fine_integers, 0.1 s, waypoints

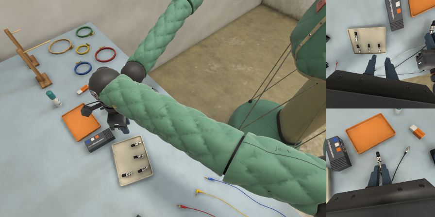R 934 410 846, 54 19 -82, 50 -85 14, 9. L 808 547 945, -5 4 -100, 25 -97 -5, 25. Camera 604 818 1527, 13 -53 -84, -98 -20 -3
93421,41045,84633,-28481,-8432,-9403,861,80765,54684,94525,-30735,-3894,707,2508

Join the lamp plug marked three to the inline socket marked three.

94076,41316,82825,-28798,-6059,-8217,0,80772,54706,94580,-30731,-3850,697,2508
